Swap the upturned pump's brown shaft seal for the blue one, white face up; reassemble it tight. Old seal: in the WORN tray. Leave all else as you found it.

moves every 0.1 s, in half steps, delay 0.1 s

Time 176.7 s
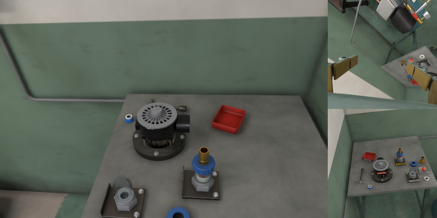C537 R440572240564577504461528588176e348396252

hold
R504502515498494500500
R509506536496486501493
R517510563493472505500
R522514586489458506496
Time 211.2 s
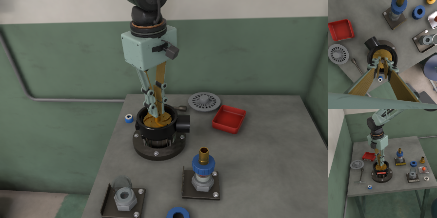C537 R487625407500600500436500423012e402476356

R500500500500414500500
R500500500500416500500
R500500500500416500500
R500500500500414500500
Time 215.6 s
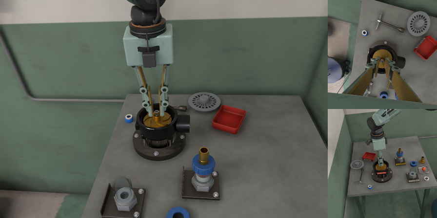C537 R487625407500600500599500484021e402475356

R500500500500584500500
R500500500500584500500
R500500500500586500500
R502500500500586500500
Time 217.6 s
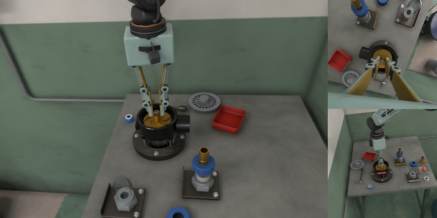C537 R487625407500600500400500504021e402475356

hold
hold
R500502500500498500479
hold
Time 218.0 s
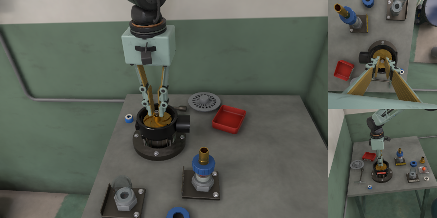C537 R487625407500600500402500521021e402475356

hold
hold
hold
hold
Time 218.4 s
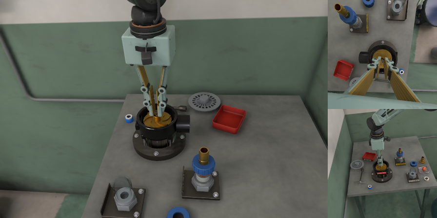C537 R487625407500600500402500521012e402475356

hold
hold
R500498500502466500500
R500498500500432500500
R500498500500414500500
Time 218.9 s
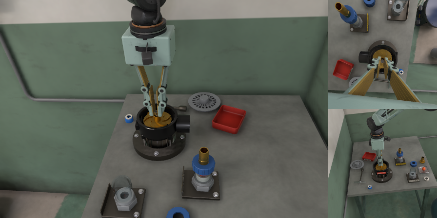C537 R487625407500600500400500505012e402475356

R500498500500414500500
R500498500500414500500
R500498500500416500500
R500498500500416500500
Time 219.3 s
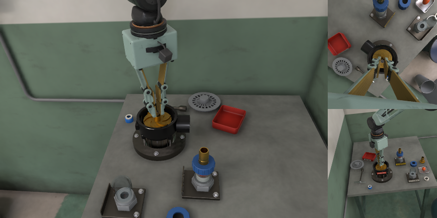C537 R487625407500600500416500446012e402475356

R500498500500414500500
R500498500500414498500
R500498500500414500500
R500498500500414500500
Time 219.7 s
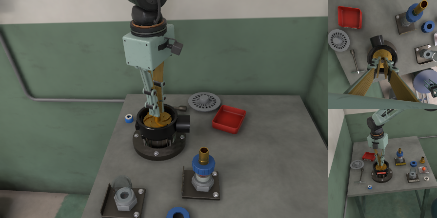C537 R487625407500600500463500407012e402475356

R500498500500414500500
R500498500500416498500
R500498500500416500500
R500498500500414500500
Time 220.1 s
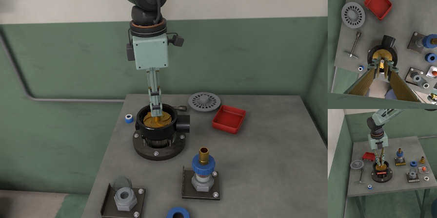C537 R487625407500600500524500403012e402475356

R500498500500414500500
R500498500500414500500
R500498500500416500500
R500498500500416500500
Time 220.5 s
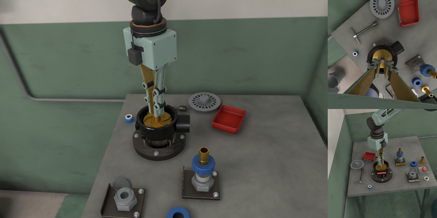C537 R487625407499600500576500435012e402475356

R500498500500414500500
R500498500502414500500
R500498500502414500500
R500498500500414500500
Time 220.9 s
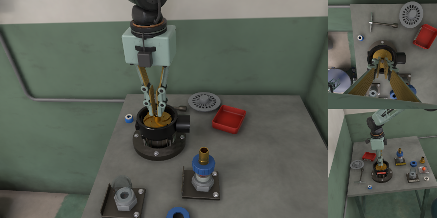C537 R487625407500600500600500491012e403475356

R500498500500414498500
R500498500500416498500
R500498500500416500500
R500498500500414500500
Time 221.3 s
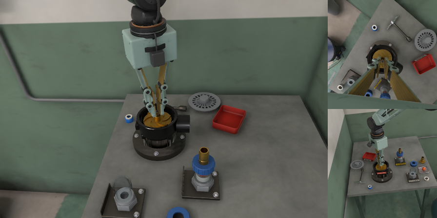C537 R487625407500600500586500550012e402475356

R500498500500414500500
R500498500500414500500
R500498500500416500500
R500498500500416498500
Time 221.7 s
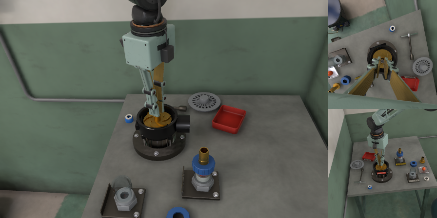C537 R487625407499600500541500591012e402475356

R500498500500414500500
R500498500500414500500
R500498500500424500510
R500498500500456500509
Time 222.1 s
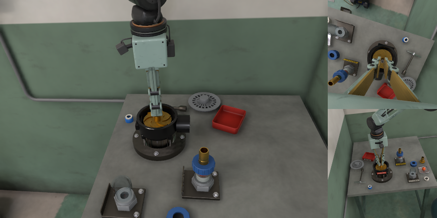C537 R487625407500600500481500598012e402475356

hold
hold
hold
hold
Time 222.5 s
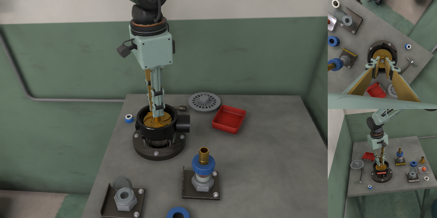C537 R487624407500600500469500595021e402475356

R500500500500510500500
R500500500500540500500
R500500500500568500500
R500500500500582500500
